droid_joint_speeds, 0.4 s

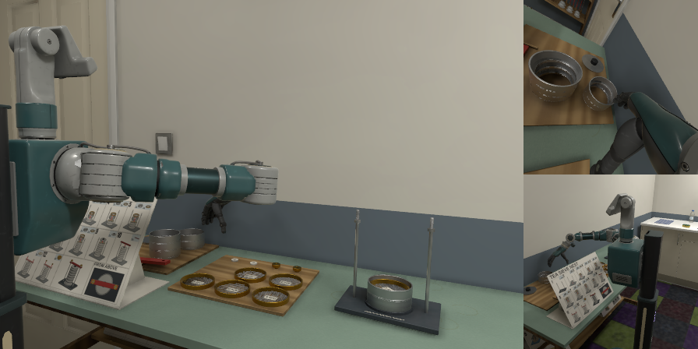R joints 82 53 -85 86 99 -53 -23, 614 -174 102, 1 2 -100, 63 78 2, 96, tips 15 -21 118, 21 114 119, 4 115 121, -12 116 116, -28 112 97. Torso joints 636. Base. Camera -577 -657 416, 96 25 -10, 25 -97 2

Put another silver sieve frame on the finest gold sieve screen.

[0.01, -0.58, -0.02, -0.39, 0.09, -0.05, -0.27, 0.00, 0.000, 0.000, 0.000, 0.000, 0.000, 0.000, 0.000, 0.000, 0.000, 0.000, 0.000, 0.000, 0.000, 0.000, 0.000, -0.001, 0.000, 0.000, 0.000]
